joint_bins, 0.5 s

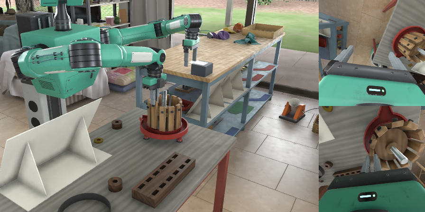R joints 107 16 -104 100 -76 78 -87, 530 17 206, 0 0 -100, 22 98 0, 11. L joints 97 62 -79 102 97 -106 41, 559 378 304, 0 -1 -100, 0 -100 1, 110. Torso joints 580. Base. Camera 1111 -1149 768, -39 82 -41, 90 44 2

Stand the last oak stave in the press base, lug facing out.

122 127 124 129 122 123 130 0 128 128 128 128 128 128 128 255 128 128 128 128
